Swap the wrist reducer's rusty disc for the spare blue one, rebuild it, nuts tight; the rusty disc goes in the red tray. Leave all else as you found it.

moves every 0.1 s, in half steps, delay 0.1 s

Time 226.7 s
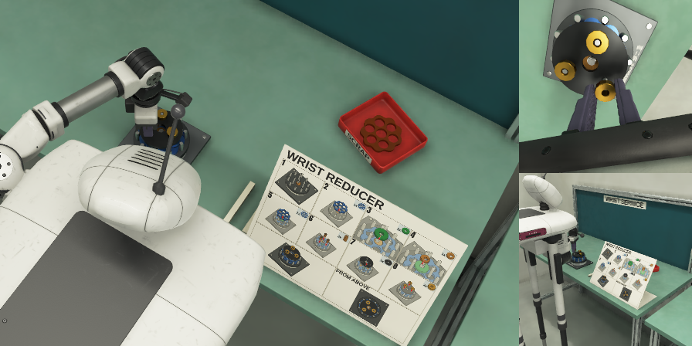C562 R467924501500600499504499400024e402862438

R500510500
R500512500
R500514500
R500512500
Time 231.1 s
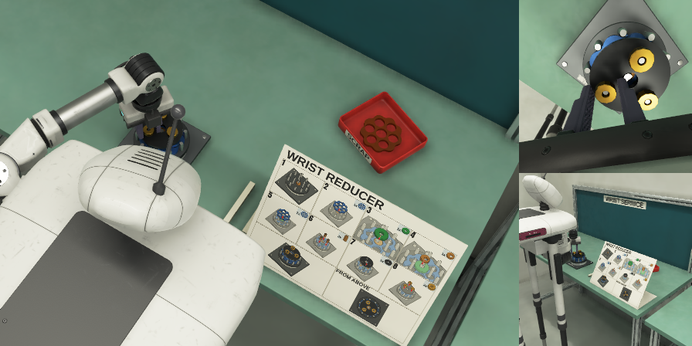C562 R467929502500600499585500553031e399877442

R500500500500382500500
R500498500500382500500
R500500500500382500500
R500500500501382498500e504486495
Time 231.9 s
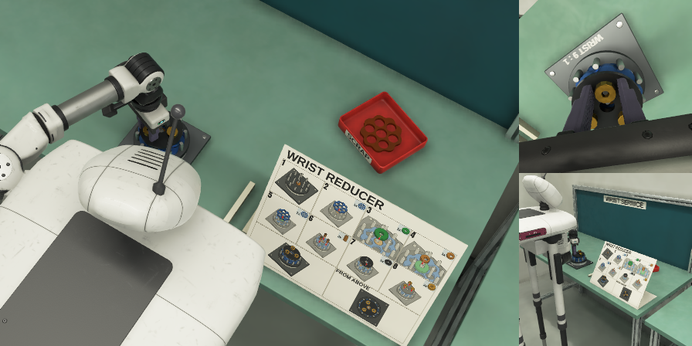C562 R467929501500600499431501572031e401865439

R500500500500382500500
R502500501500382500500e500500500
R500500500500380500500e500500500
R500500500500382500500e498508501
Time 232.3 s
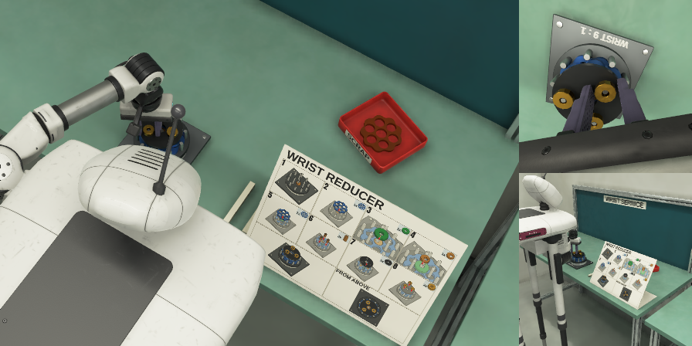C562 R467929501501600499400500492031e402865439

R500500500500384500500e500500500
R500500500500392500500e502494499
R500500500500406500469e499506502
R500500500500444500500
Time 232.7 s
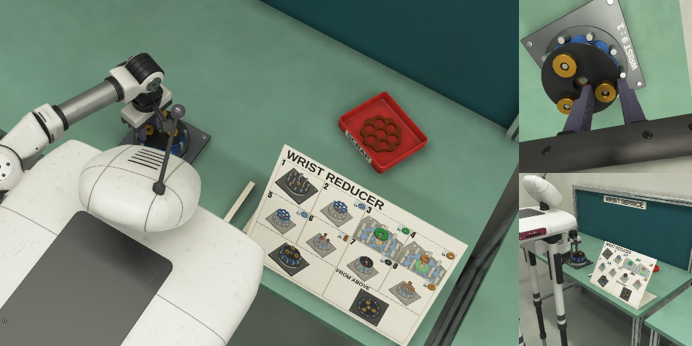C562 R467929501500600500439500420031e402865439

R500500500500480500500
hold
hold
hold
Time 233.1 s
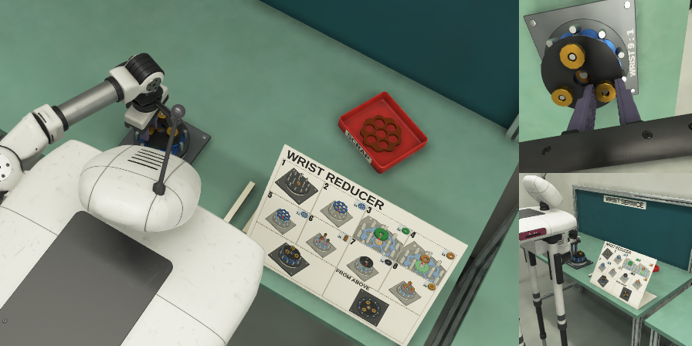C562 R467929501500600500454500411024e401865439

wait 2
R500500500500540500500
R500500500500582500500e492534508
R500500500500604500500
R500500500500612500500
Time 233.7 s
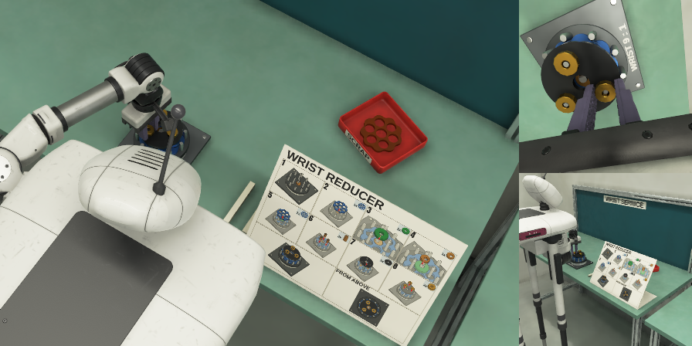C562 R467929501500600500429500429024e400869440

R500500500500616500500
R500500500500618500500
R500500500500618500500e495542511
R498500499500618500500
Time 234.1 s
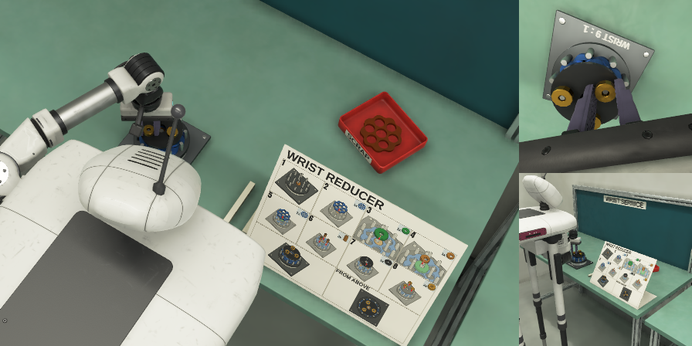C562 R467929502500600499400501507024e399877442

R498500499500618500500
R498500499500618500500e500502500
R498500499500618500500
R498500499500618500500e499510502
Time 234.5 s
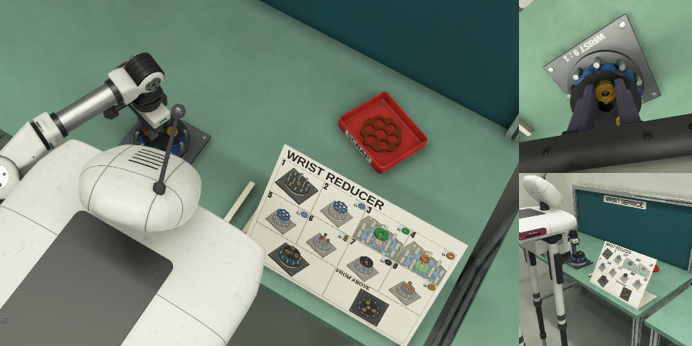C562 R467929501500600499443501582024e399883444

R498500499500618500500e499492496
R498500499500618500500e501492498
R498500499500618500500e498506499
R498500499500618500500e497496495
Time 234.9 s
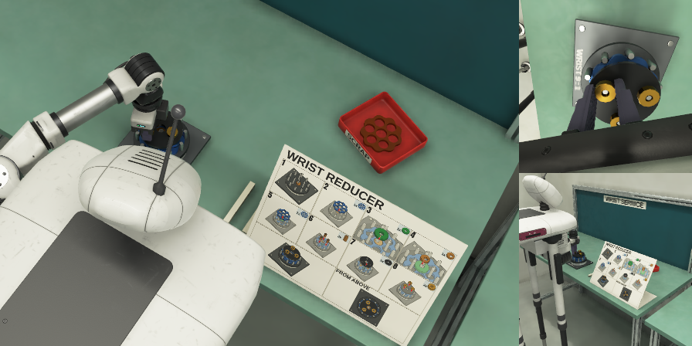C562 R467929501500600499528501596024e399883444

R498500499500618500500e499498498
R498500501500618500500e498506499
R498500501501620498500e501492496
R499500502501618498500
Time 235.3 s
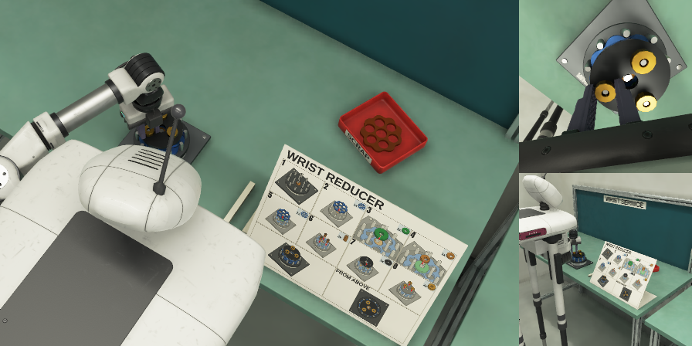C562 R467929501500600499592500539024e399883444

R499500502500608500500
R498500501500592500510
R500500500501556498507
hold
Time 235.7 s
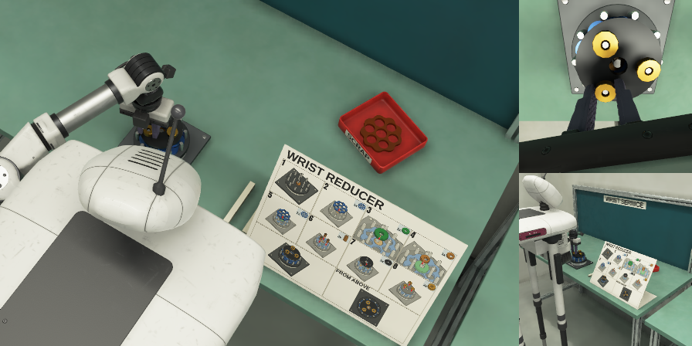C562 R467929501500600499592499461024e399886445

R500500500500502500500
R500500500500500500500
R500500500
R500500500500494500500
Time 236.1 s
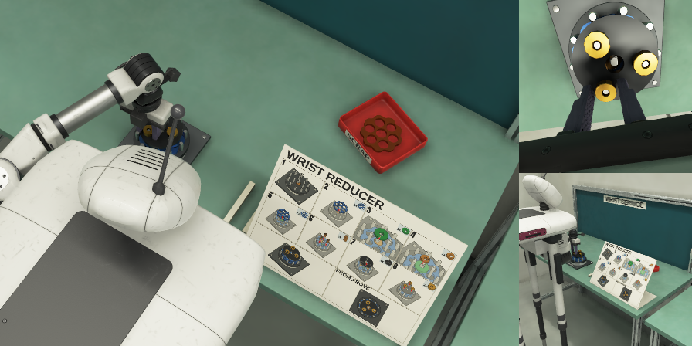C562 R467929501500600499588500453031e399887445

R500500500500460500500
R500500500500422500500
R500500500500398500500
R500500500500388500500e503460490
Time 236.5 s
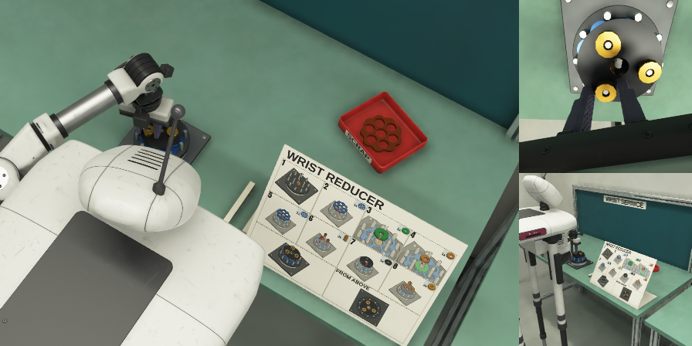C562 R467929501500600499598500481031e399885444

R500500500500384500500
R500500500500382500500
R500500500500382500500
R500500500500382500500
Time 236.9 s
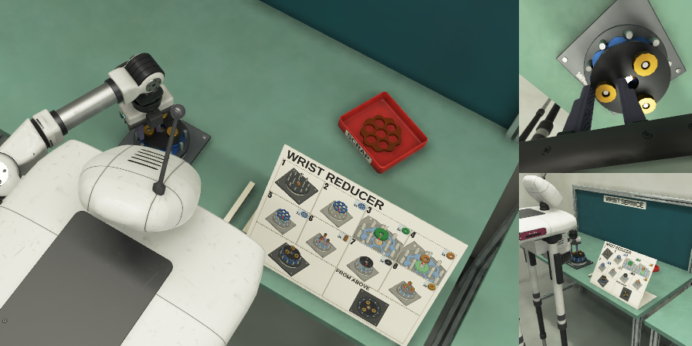C562 R467929501500600499578501562031e399876442

R500498500500382500500
R500498500501382498500
R500500500500382500500
R500500500500382500500e505482495
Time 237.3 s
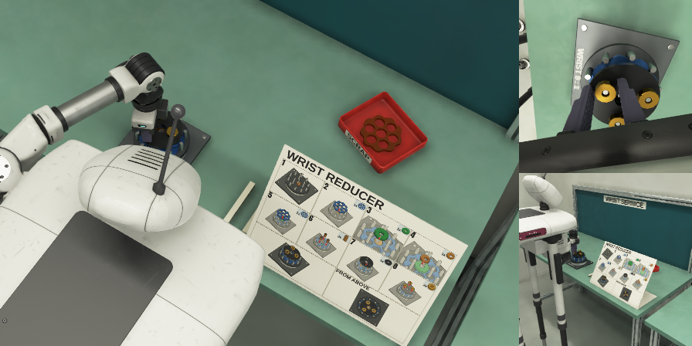C562 R467929501500600499501501600031e401868440

R502500501500382500500e502492499
R500500500500382500500e498508501
R500500500500382500500
R500500500500382500500e501498498
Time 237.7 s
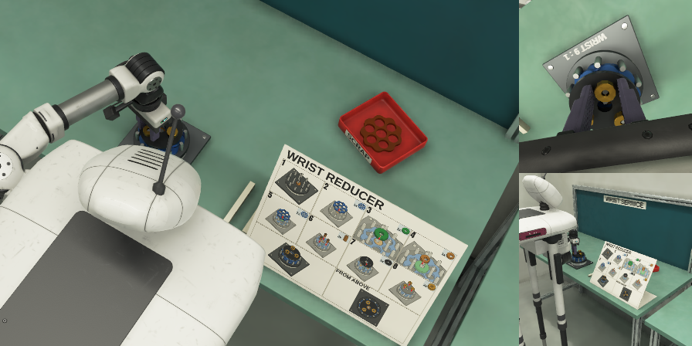C562 R467929501500600499423501564031e401866440

R500500500500382500500e500502500
R500500500500382500500e498508501
R500500500500382500500e500500500
R500500500500382500500e502492499
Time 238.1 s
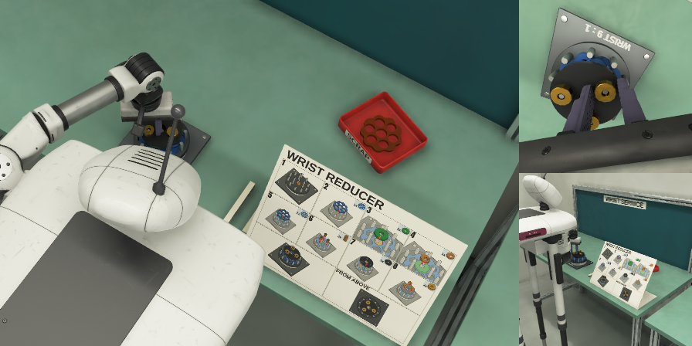C562 R467929501501600499402500481031e401865439

R500500500499390502500e499502502
R500500500499408502469
R500500500500446500500
R500500500500480500500
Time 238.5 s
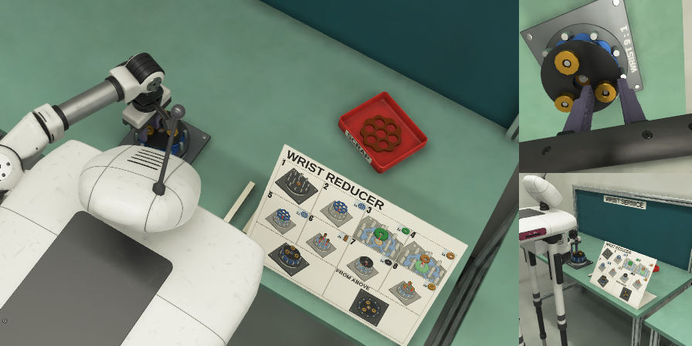C562 R467929501500600499446499416031e402865439

hold
hold
hold
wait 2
R500500500500540500500
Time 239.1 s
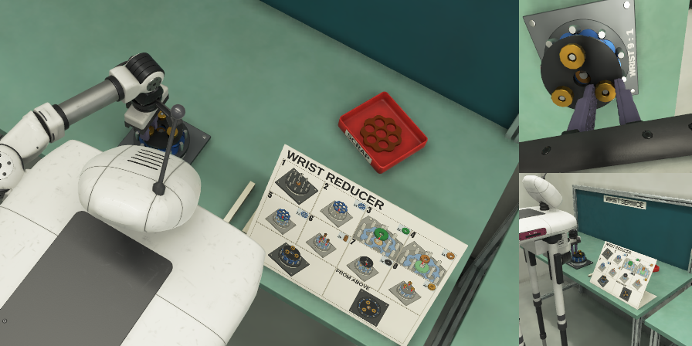C562 R467929501500600499453499412024e402863439

R500500500500580500500
R500500500500602500500e489546511
R500500500500612500500
R500500500500618500500
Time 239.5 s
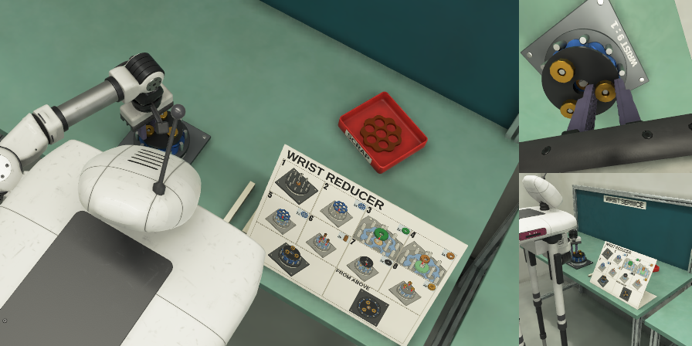C562 R467929501500600499417500444024e400869440

R500500500500618500500
R500500500500618500500
R500500500500618500500
R498500499500618500500
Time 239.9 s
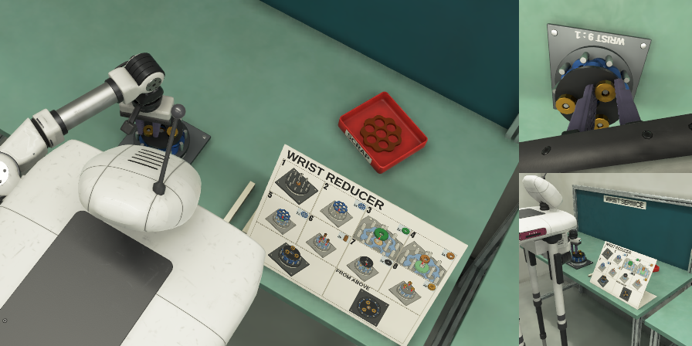C562 R467929501500600499404500529024e399878442

R498500499500618500500
R498500499500618500500e501506502
R498500499500618500500e502498501
R498500499500618500500e498510499
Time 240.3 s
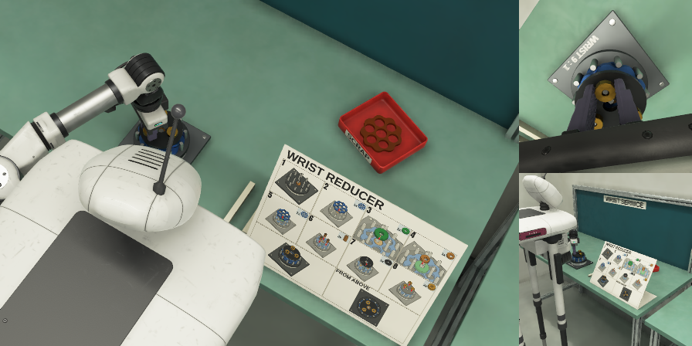C562 R467929501500600499462501593024e399883444

R498500499500620500500e499494496
R498500499500618500500
R498500499500618500500e499510502
R498500499500618500500e499492496
